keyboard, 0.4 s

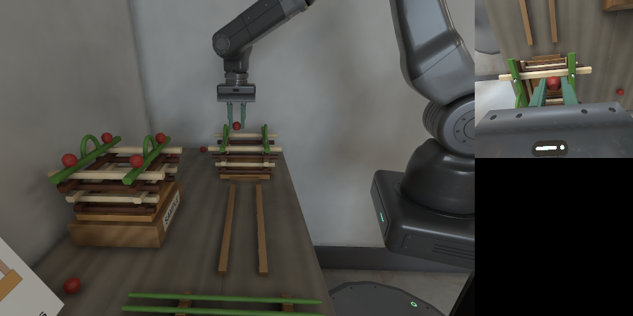R -5 204 726, -1 100 0, -100 -1 6, 25. Base. Camera 397, -1 40 92, 100 1 0

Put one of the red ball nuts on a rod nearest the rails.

> d86 r3 w4 q33 x11
